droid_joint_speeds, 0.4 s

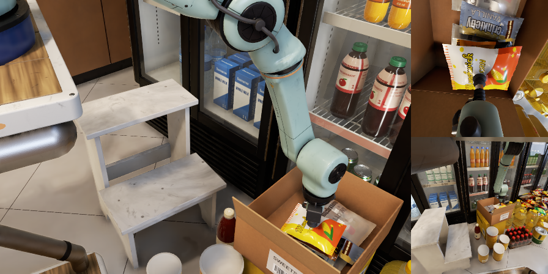R joints 6 110 5 47 -15 18 -36, 833 -168 459, 8 -1 -100, 67 -74 7, 0. Camera 333 -554 1145, 37 71 -60, 89 -46 1

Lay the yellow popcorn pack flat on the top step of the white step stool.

[-0.11, -0.49, -0.13, 0.75, 0.16, -0.31, -0.02, 1.00]
